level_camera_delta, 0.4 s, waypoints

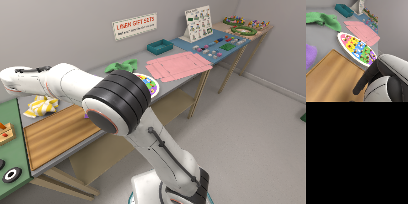R -326 510 448, 6 100 5, 78 -7 63, 6, tips 22 47 176, 22 86 178, 9 62 105, -14 57 94, -30 56 85. Base. Camera 583, 0 74 68, 100 0 0

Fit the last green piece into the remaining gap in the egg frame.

R469515480499488501501t500500500i500500500m500501499r500500500l500500499 B500500500
